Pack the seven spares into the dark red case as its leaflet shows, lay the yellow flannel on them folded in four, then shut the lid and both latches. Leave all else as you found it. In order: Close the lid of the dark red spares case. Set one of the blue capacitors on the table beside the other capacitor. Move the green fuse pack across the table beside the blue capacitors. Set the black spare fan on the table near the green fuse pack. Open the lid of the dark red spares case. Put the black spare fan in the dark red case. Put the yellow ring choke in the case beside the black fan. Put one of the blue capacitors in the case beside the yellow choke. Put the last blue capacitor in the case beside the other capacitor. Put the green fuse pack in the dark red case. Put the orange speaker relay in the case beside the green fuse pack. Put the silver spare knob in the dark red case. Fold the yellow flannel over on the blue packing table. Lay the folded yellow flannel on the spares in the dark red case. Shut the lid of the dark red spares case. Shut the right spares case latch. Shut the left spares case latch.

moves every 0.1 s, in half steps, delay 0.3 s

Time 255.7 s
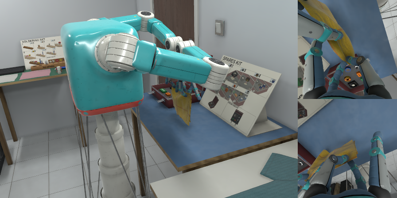C522 R536616534501600499417500444000t500495622i581500620m500509622r425500622e549573464 L527616565500600500415500447000t500504622i575500622m500491622r425500622e491542625

R498492499
hold
hold
hold
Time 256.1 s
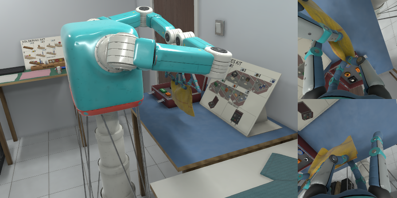C522 R536609534500600500417500444000t500495622i581500620m500509622r425500622e552564465 L527608565500600500415500447000t500504622i575500622m500491622r425500622e490535625

hold
hold
hold
hold
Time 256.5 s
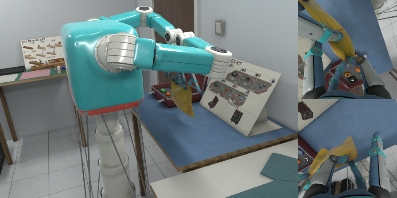C522 R536609534500600500417500444000t500495622i581500620m500509622r425500622e552564465 L527608565500600500415500447000t500504622i575500622m500491622r425500622e490535625

hold
hold
hold
hold
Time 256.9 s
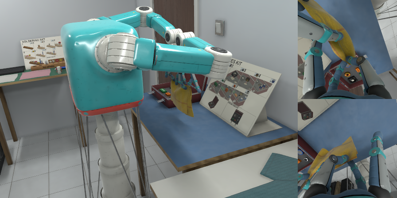C522 R536609535500600500417500444000t500495622i581500620m500509622r425500622e552564465 L527609565500600500415500447000t500504622i575500622m500491622r425500622e490535625

hold
hold
hold
hold
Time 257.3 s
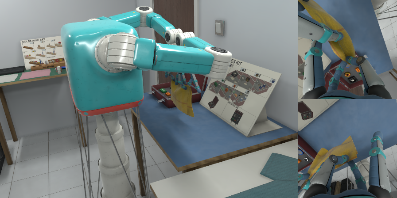C522 R536609535500600500417500444000t500495622i581500620m500509622r425500622e552564465 L527609565500600500415500447000t500504622i575500622m500491622r425500622e490536625

hold
hold
hold
hold
hold
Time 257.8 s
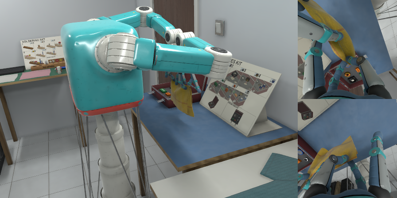C522 R536609535500600500417500444000t500495622i581500620m500509622r425500622e552564465 L527609565500600500415500447000t500504622i575500622m500491622r425500622e490536625

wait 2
B500500505
B500500517
B500500534
B500501549
R496496502498498499500 L496498502500498500500 B500503559
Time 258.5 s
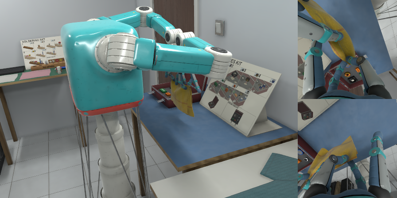C522 R536609535500600500417500444000t500495622i581500620m500509622r425500622e552564465 L527609565500600500415500447000t500504622i575500622m500491622r425500622e490536625

R500498503 B500505564
B500506567
B500509562
B500512552
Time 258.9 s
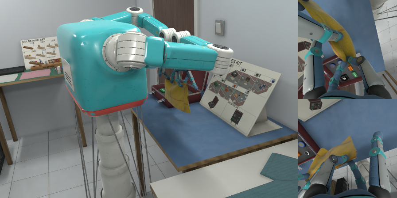C522 R532609545500600500425500433000t500495622i581500620m500509622r425500622e557564478 L518608574500600500423500436000t500504622i575500622m500491622r425500622e475536629

B501514540
B501516527
hold
R501496494 L501496494
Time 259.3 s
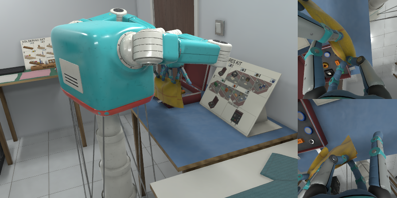C522 R524609558501600499439500421000t500495622i581500620m500509622r425500622e561564498 L506609584500600500436500423000t500504622i575500622m500491622r425500622e453536630

R496496495
L497496500
hold
hold
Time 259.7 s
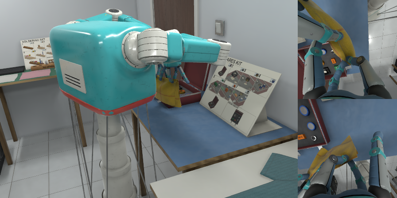C522 R522609561501600499443500418000t500495622i581500620m500509622r425500622e561564502 L503609586500600500440500420000t500504622i575500622m500491622r425500622e447536630

B500500500
hold
hold
hold
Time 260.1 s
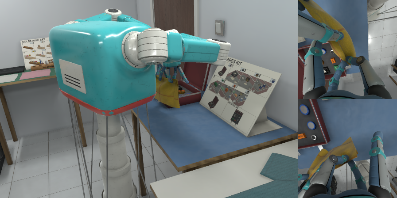C522 R522609561501600499443500418000t500495622i581500620m500509622r425500622e561564502 L502608586500600500440500420000t500504622i575500622m500491622r425500622e447535630

R504498499 L504498499
hold
R494496499502502499500 L496496501
R487496515503502498500 L488498517502502499500
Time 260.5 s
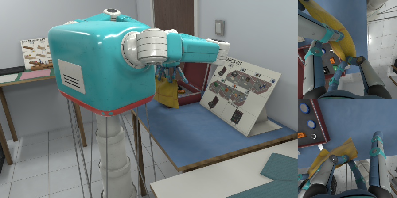C522 R521609561501600499444500417000t500495622i581500620m500509622r425500622e561564503 L501608586500600500441500420000t500504622i575500622m500491622r425500622e446535629

R474496535508504497500 L479500539502506499500
R460498553512512499500 L470498563503514498500
R448496563516522498500 L468498577502522496500
R442496565516528498500 L471498583502528496500
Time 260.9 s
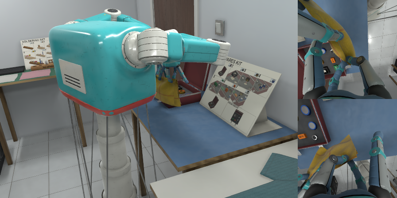C522 R521609563501600501442501418000t500495622i581500620m500509622r425500622e561564504 L501608588500600501440501420000t500504622i575500622m500491622r425500622e445535630

R443498567517530499500 L474498588505530496500
R451500571518530501500 L481500590505530496500
R467504576520526503500 L494504590504528495500
R496508576518518501500 L516508586504520495500
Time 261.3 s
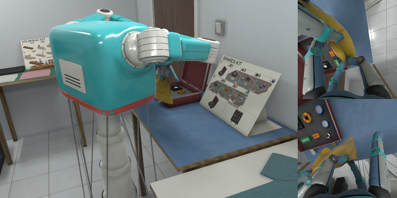C522 R511609576503599510431510428000t500495622i581500620m500509622r425500622e552563513 L496609604503600502428503430000t500504622i575500622m500491622r425500622e432535636

R529512571518510497500 L539512576504510495500e516510498
R561516554515504493500 L564518557504504495500
R579522537515500491500 L582522541504502495500
R584528531517500489500 L586528533504500495500
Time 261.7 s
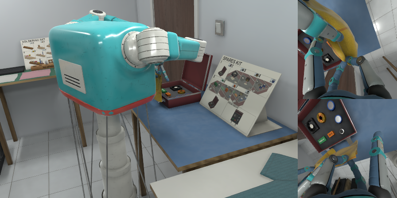C522 R504610593505597522419517445000t500495622i581500620m500509622r425500622e541563521 L495610624506600504417508445000t500504622i575500622m500491622r425500622e423536638

R582534528515500491500 L583534532504500495500
R576542527514500489500 L577542531505500494500
R572550525514502489500 L575548528505500494500
R565556523514502489500 L567554524505500494500
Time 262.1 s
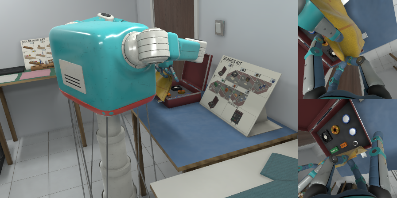C522 R520615603512594533419528449000t500495622i581500620m500508621r425500622e543565520 L511615635510599506416511447000t500504622i575500622m500491622r425500622e436542635

R557558519513500487500 L557558522
R542554515511500489500 L545556519505500496500
R530550510510500493500m500468471 L533548513504500495500
R519538505508500494500 L520536510
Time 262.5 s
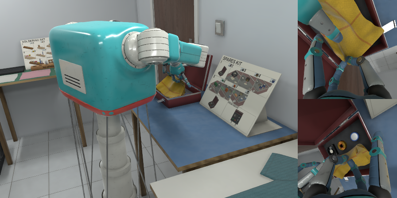C522 R536627610519589542421539453000t500495622i581500620m500508621r425500622e543570517 L528627641513599508416516448000t500504622i575500622m500491622r425500622e451552627

R512526503506500495500t500524481m500469472r499500500 L513526507503500498500t500477481i501500499m500533471r499500500
R504510502t500514489i506500496m500478484r493500496 Lt500486489i507500496m500524483r493500497
Rt500499498i511500492m500495497r488500494 L500500500t500502498i512500494m500505496r486500492
Rt500490501i515500488m500507501r482500488 Lt500511501i516500490m500494501r489500493
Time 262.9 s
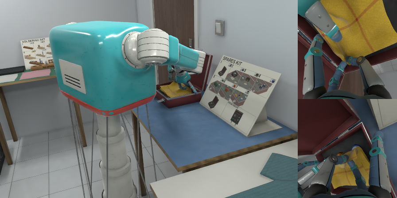C522 R544638613525584548423547456000t500495622i581500620m500508621r425500622e540575517 L535638644516598509417518448000t500504622i575500622m500491622r425500622e461562618

Rt500489502m500509502r487500491 Lt500511502i515500489m500492502r489500492
Rt500490502m500510503r491500493 Lt500510502m500491503r490500492
Rt500496501m500504502r495500496 Lt500504501i507500494m500495502r492500494
Rt500500501i505500495 Lt500501500i506500495m500499500
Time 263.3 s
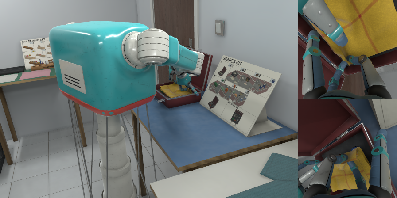C522 R545640613525583549424549457003t500492621i588500615m500508621r413500616e539576517 L536640644516598510417519448004t500509622i587500616m500491621r414500616e463564616

R499492498t500495500i503500497m500505500 L499490498t500504500i503500497m500495500
R499472498i503500497 L499474498
R499450498 L499452498t500504500m500495500
R499428496 L498428497
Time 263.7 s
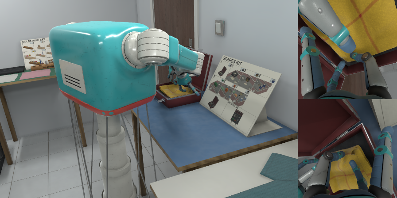C522 R545640613525583549424549457020t500483624i593500611m500516624r404500609e539576517 L536640644516598510417519448020t500517623i595500610m500484624r404500609e462564616

R497416487500498500500 L498412491
R493422468496490498500 L498408481
R489440450492482493500 L497414470
R490462445491474492500 L496428462
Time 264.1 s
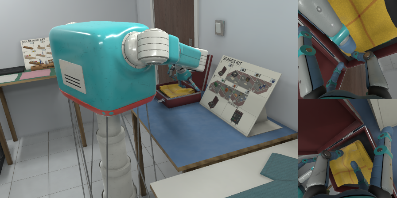C522 R545630613525583550424549457029t500478623i592500612m500521623r404500608e544572516 L536631644516598511417519448029t500521623i596500609m500479623r404500608e460558620

R488480446490470490500 L495444461
R490490447490468490500 L497458467
R490492447488468491500 L498470474
R491492449491468492500
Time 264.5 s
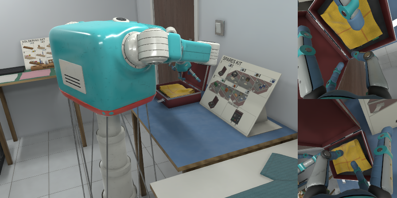C522 R543617604523584549432550446030t500478623i592500612m500521623r404500608e555566509 L536613639516598511417520448030t500522623i596500609m500478623r404500608e456546624

R489492450491468492500 L498494494
R489492450491468492500
R491492452493470490500
R491492456494474492500
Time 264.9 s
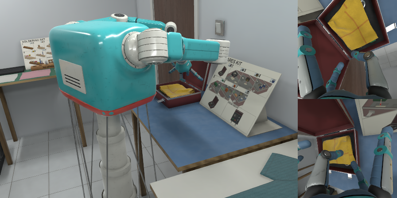C522 R541616592517586548452550428030t500478623i592500612m500521623r404500608e562563501 L536607633516598511417520448030t500522623i596500609m500478623r404500608e455542625

R492492460495478496500
R493494465498484497500
R494496472498488497500
R496496485
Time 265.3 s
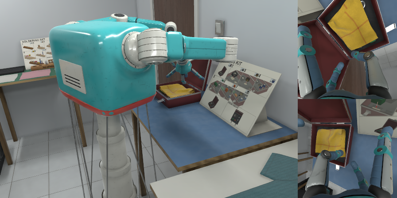C522 R539615582512588547473548417030t500478623i592500612m500521623r404500608e568560494 L536607633516598511417519448030t500522623i596500609m500478623r404500608e455542625

hold
hold
Lt500501500m500499500
Lt500510503i496500504m500490503r504500504
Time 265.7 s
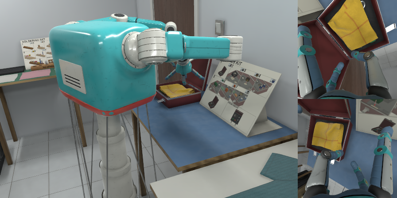C522 R538614576510588546481547414030t500478623i592500612m500521623r404500608e570558490 L536607633516598511417519448030t500522623i596500609m500478623r404500608e455542625

Lt500527505i488500509m500473505r512500509
Lt500542502i481500513m500458502r520500513
Lt500539496i480500511m500459496r520500511
Lt500526495
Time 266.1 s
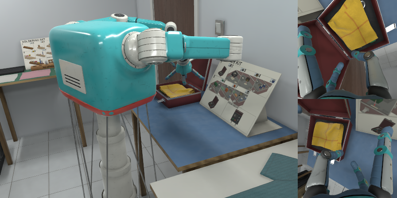C522 R538614576510588546481547414030t500478623i592500612m500521623r404500608e570558490 L536607633516598511417519448035t500524624i596500609m500476624r404500609e455542625

Lt500512496i493500503m500487496
hold
Lr501500501
Rt500505500m500495500 L502494499499498498500t500499500
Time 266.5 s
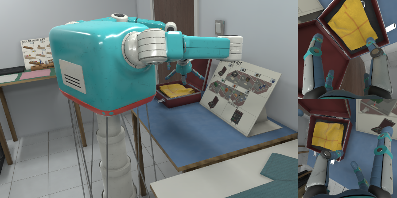C522 R538614576510588546481547414030t500478623i592500612m500521623r404500608e570558490 L536607633516598511417519448123t500569625i575500622m500433625r425500622e455542625

Rt500506498i503500497m500492497r501500501 L506486498499494496500
Rt500501500i504500497m500499500r501500500 L515476496500490490500t500494500i494500500m500506500r507500500
Rt500504498m500494497 L522466496501484484500t500488500i488500500m500512500r512500500
Rt500511495i501500499m500485492r502500502 L526460495501480482500t500489500i488500500r511500500
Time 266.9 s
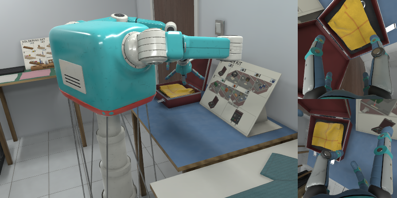C522 R538614576510588546481547414028t500479623i592500612m500521623r404500608e570558490 L536606633517598510417519448126t500573623i573500623m500427623r427500623e455542625

Rt500500501i503500497m500500501r498500498 L528458494500476477500t500491499i489500499m500510499r510500499
Rt500503499i501500499m500495498r498500498 L529460495499474476500t500494500i489500500m500510500r511500500
Rt500495503i503500497m500508505r497500497 L530462497498476474500t500495500i495500500m500509500r504500500
Ri502500498m500506503r497500497 L532464498495476474500t500495500i495500500m500505500r505500500
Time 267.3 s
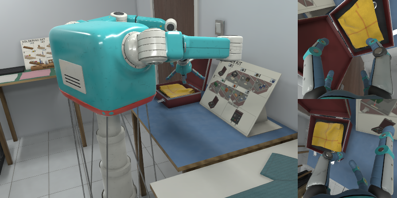C522 R538614576510588546481547414012t500486621i594500611m500512620r407500611e570558490 L541600633525596513426527439111t500562624i562500623m500438624r438500624e455539625

L534468499495476474500i498500500m500501500r501500500
Ri502500498 L538472501495476474500t500495500i483500499m500514499r517500499
Ri504500496 L542476503493478475500t500499500i499500500m500501500r502500500
L545482506494480476500t500494500i492500500m500509500r509500500
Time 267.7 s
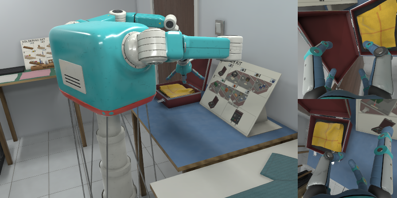C522 R538614576510588546481547414015t500485622i592500612m500514622r407500612e570558490 L548592632540590517445538426094t500555623i553500623m500448623r446500623e454537625

L545492509495484481500t500499500i506500500m500495500r494500500
L544500511497490487500
L540504512500496493500
L531506511
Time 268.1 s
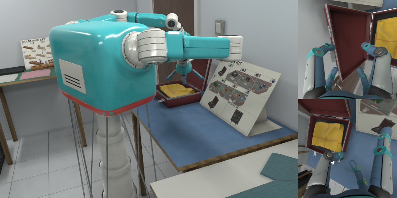C522 R538614576510588546481547414019t500484623i592500612m500516623r407500612e570558490 L558587633553582521466543416084t500551623i546500623m500454623r454500623e456537624

L516502505r499500500
hold
L497496500
hold
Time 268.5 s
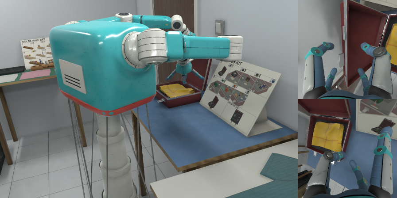C522 R539614576510588546481547414019t500484623i592500612m500516623r407500612e570558490 L567589636557579522473544414087t500550623i550500623m500450623r449500623e463541618

hold
L504512499
L510526500
L512538499
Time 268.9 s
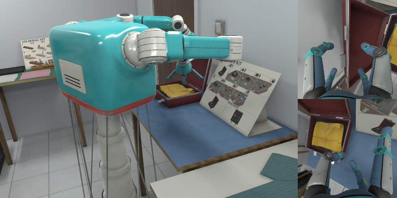C522 R538614576510588546481547414019t500484623i592500612m500516623r407500612e570558490 L567589636557579522473544414087t500550623i550500623m500450623r449500623e464542617

L509544498
L503544498
L495532496t500496500i496500500m500504500r504500500
L473508488497500502500t500488500i489500500m500501500r512500500
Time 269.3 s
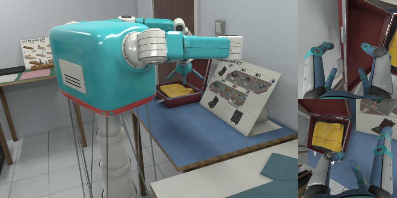C522 R538614576510588546481547414019t500484623i592500612m500516623r407500612e570558490 L569594636557579522473544414087t500550623i550500623m500450623r449500623e467545615

L452484477496500508500t500492500i493500500m500501500r508500500
L428472469497500512500i489500499m500512500r509500499
Re500498500 L415472465495500514500t500489497i475500495m500529496r521500495e438450550
L408478462495500514500t500477493i461500487m500543488r534500488
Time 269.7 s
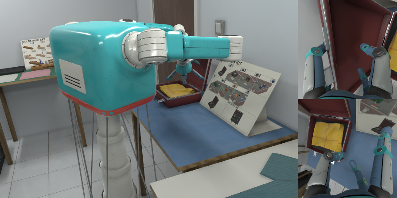C522 R539614576510588546481547414019t500484623i592500612m500516623r407500612e570558490 L568601636557579521473543414084t500546623i548500623m500448623r453500623e465548616

L406484464495500514500i469500489m500534489
L405492465496500511500t500508502i515500504m500488503r486500504
L408496465497500510500t500516505i525500509m500476508
L412510464498502507500t500517504i527500507m500474507r472500507
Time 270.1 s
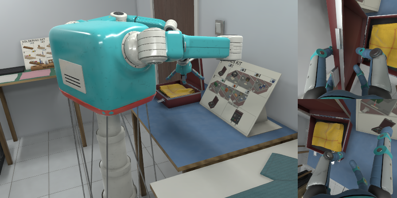C522 R538614576510588546481547414019t500484623i592500612m500516623r407500612e570558490 L551596629550585519470538413044t500531621i526500619m500473620r475500619e453538626

L416536463496502505500t500506501i511500502m500489502r488500502
L424556470496500505500i503500500r497500500
L430564475t500499500i499500500m500501500
R499498498 L439572476500500500500m500501500
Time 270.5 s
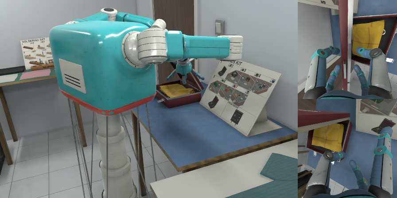C522 R538614576510588546481547414019t500484623i592500612m500516623r407500612e570558490 L531597622544588517467534412060t500538623i536500623m500464623r464500623e439534633

L450578478502500496500
L459582483504500492500r502500500
L469582486503500490500
L479574489503500490500e492552499
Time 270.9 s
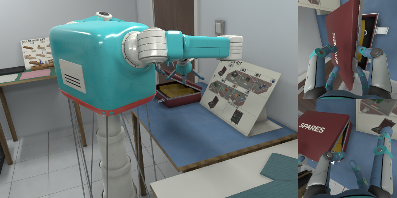C522 R538614576510588546481547414019t500484623i592500612m500516623r407500612e570558490 L516611616543589516467532412065t500539623i539500623m500461623r460500623e431540636

L488560494504500492500e493544498
L493544498504500495500r502500500
L496530498502500496500
L499514498
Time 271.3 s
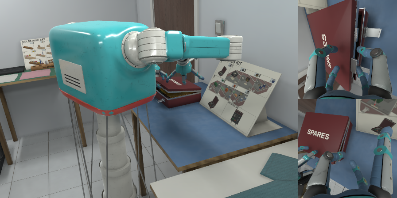C522 R538614576510588546481547414019t500484623i592500612m500516623r407500612e570558490 L510630613548586518469536412064t500539623i539500623m500461623r461500623e427553637

hold
Lr501500500
Lr499500500
R498498501 L496496498
